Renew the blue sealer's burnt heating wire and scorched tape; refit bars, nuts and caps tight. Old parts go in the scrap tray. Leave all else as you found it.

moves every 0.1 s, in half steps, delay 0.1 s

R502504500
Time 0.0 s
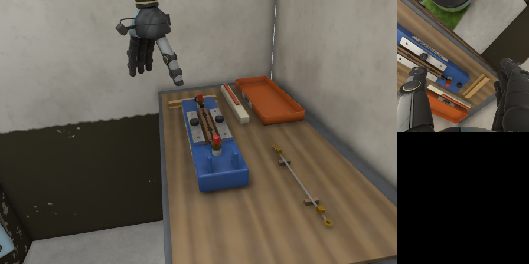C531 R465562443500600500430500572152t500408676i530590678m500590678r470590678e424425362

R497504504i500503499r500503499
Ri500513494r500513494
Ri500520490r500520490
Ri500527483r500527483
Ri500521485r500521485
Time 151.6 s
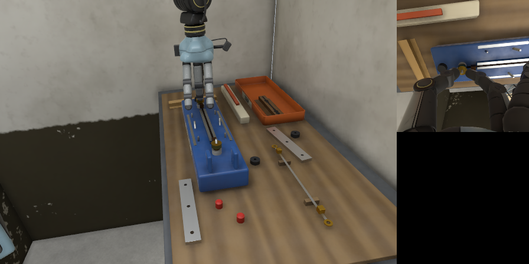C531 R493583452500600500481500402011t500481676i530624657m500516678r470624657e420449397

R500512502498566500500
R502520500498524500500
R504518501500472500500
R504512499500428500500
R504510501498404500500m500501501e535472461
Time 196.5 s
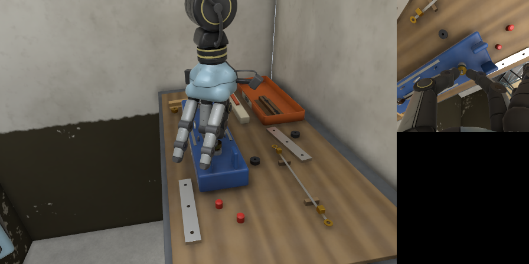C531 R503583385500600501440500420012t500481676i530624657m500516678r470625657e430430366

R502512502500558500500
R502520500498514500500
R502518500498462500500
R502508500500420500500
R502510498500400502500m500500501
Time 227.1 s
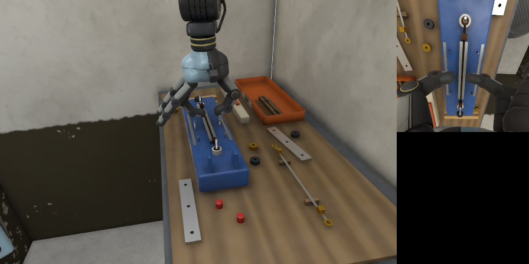C531 R499583411500600500401500486020t500472658i530625657m500516660r470624657e477445324

Rt500506500
Rt500505500
Rt500505500
Rt500500499m500499500
R502506502t500502498i500498502m500496498r500498502
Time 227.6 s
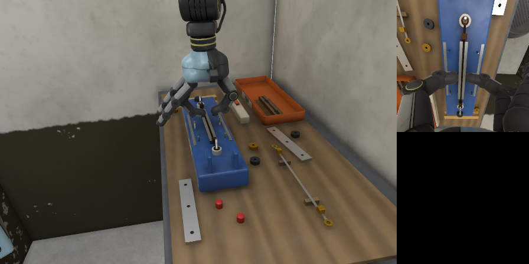C531 R499583411500600500401500486013t500480658i530625657m500515660r470624657e477445324

R502508502t500501500i500500501m500500501r500501500
R502508502t500501500m500499500r500501500
R500508502t500503499i500497503m500497498r500497503
R500510502t500502500i500500499m500501500r500499501
R502510502i500501499
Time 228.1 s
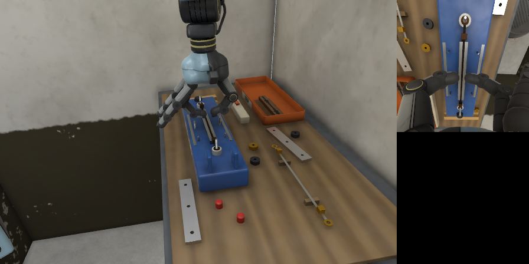C531 R499585411500600500401500486008t500482657i530623659m500513659r470622659e477446324

R502508502r500502498
R502508502e498498488
R502508502e498498488
R502510500r500503497e495494491
R500512502e493492495
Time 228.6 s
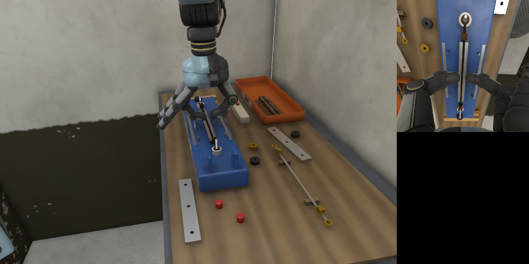C531 R499586411500600500401500486010t500482658i530625657m500515660r470622659e479447324

R500516502e494494497
R502524502e498498500
R502530502e502502502
R502534502e501504504
R502530502e502502502
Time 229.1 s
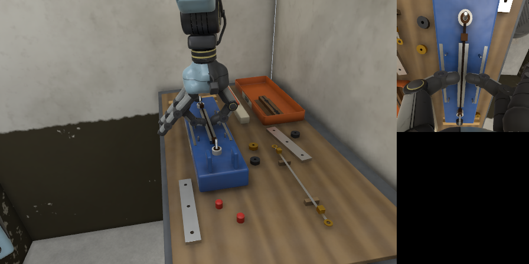C531 R499592411500600500401500486010t500482658i530625657m500515660r470622659e481450326

R502520502e498496500
Rm500501501e493490495
Rt500500501
hold
Rm500500502r500503498
Rt500504501m500497501
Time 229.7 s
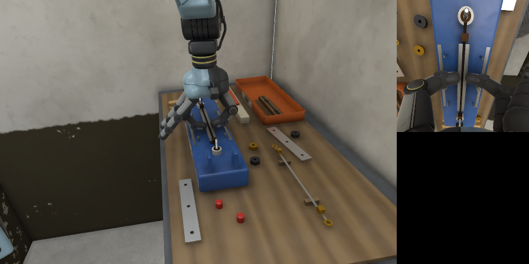C531 R499593412500600500401501486009t500483657i530625657m500515659r470622659e482451327

hold
Rm500496501
Rt500503501m500497501
Rt500503501m500496501
R500510500t500503501m500496501
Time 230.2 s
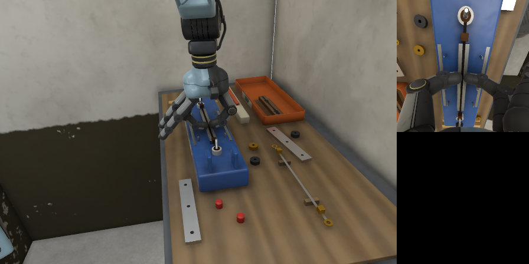C531 R499593412501600501401501486000t500487657i530625657m500510659r470624657e482451327

Rt500503501m500496501
Rt500499500m500499500
Rt500501499i500496503m500496498r500497503
Rt500504497i500493506m500493496r500493506
Ri500493506m500492496r500493506
R502508500t500505498i500492506r500492506
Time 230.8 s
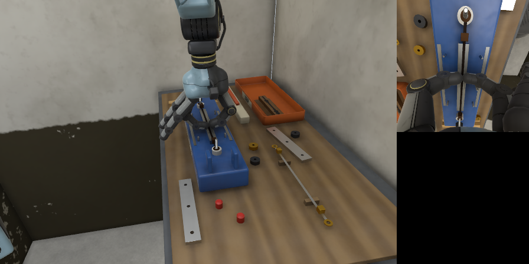C531 R499593411501600501401501485000t500487657i530620661m500509659r470620661e481451327

R502502500i500492506r500492506
R502492502i500492506r500492506
R502478502i500492505r500492505
R502468502t500506497i500492505r500492505
R502466502i500492505m500491495r500492505
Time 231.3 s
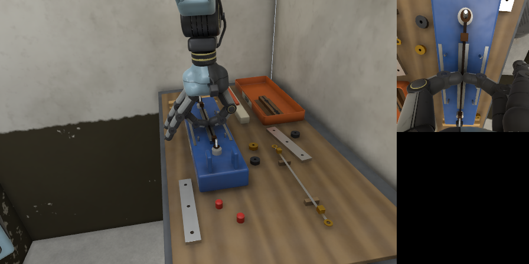C531 R499590411501600501401501485000t500488657i530608670m500509659r470608670e480448325

R502468502i500492505r500492505
R502482502
hold
R502504502
hold
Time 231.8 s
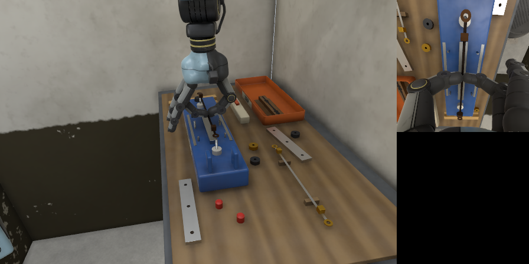C531 R499584411500600500401500486000t500488658i530599675m500509659r470599675e478446324

R503502505500500502500
R513498518
R527492535499500504500
R548494565499500506500
R568500588498500510500
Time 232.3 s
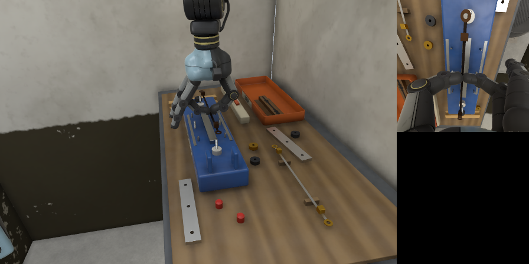C531 R503582416498600500401498485000t500488658i530599675m500509659r470599675e482451327

R576506602498500510500
R578506604498500510500
R574504602499500508500
R575506598499500508500e527578569
R568506590499500506500e519574568
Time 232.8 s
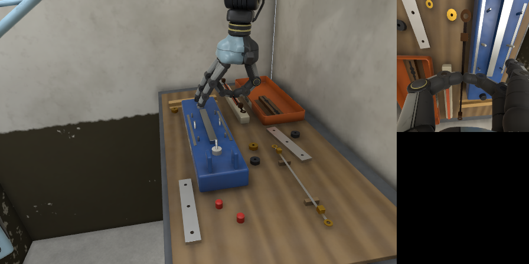C531 R522582442488599498402488485000t500488658i530599675m500509659r470599675e494475347

R561504583499500506500
R556504578499500504500
R551508569501500504500
R545510558502500502500
R542508554500500502500
